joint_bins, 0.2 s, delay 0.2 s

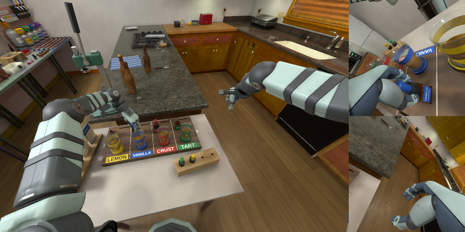R joints 129 16 50 77 52 -10 -27, 637 -131 251, 0 0 -100, 100 1 0, 46, tips 12 10 104, 20 68 106, 6 68 106, -9 34 55. L joints 108 35 8 52 -38 -78 -99, 527 340 86, 0 0 -100, 31 95 0, 22, tips 13 -22 104, 20 -56 105, 5 -56 105, -8 -36 47. Torso joints 745. Base. Camera 135 19 640, 68 16 -71, 22 -98 0

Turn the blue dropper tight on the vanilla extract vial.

128 128 128 129 128 128 128 145 128 128 128 128 128 128 128 128 128 128 128 128 123 109 112 112 133 105 69 76 128 131 129 128 126 128 128 126 128 128 129 128 128 128 128 128
